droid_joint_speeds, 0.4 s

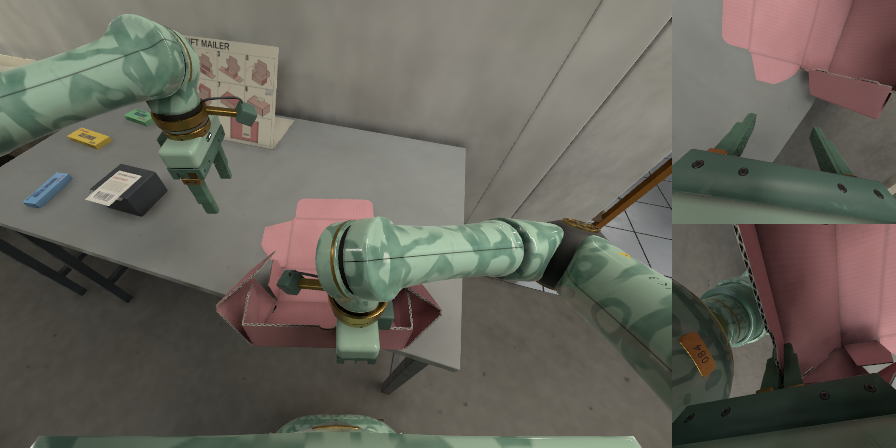R joints 66 16 -81 128 122 -135 70, 260 -25 921, -10 0 -100, 100 -2 -10, 3. L joints 94 44 -82 102 128 -117 6, 490 210 1016, 0 -1 -100, -100 2 0, 75. Torso joints 328. Base. Head 0 52. Camera 145 0 1357, 62 0 -79, 0 -100 0

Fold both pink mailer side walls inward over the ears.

[-0.16, 0.07, 0.23, -0.31, -0.13, -0.14, -0.44, 1.00, 0.01, 0.00, 0.00, 0.00, 0.01, 0.00, 0.00, 0.31, -0.002, 0.000, 0.000, 0.000, 0.00, 0.00]
